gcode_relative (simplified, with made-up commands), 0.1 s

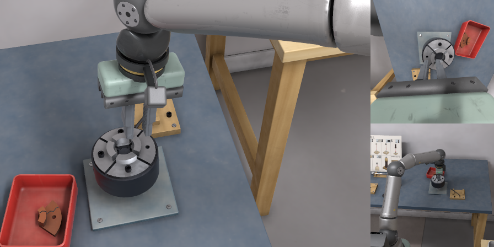R 578 -259 141, 11 5 -99, 99 8 12, 18. Camera 638 256 768, -16 -62 -77, -97 24 1

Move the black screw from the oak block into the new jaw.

G91 G1 X-10.5 Y-16.4 Z-4.3 A-1.0 B0.8 C9.1 S17.6
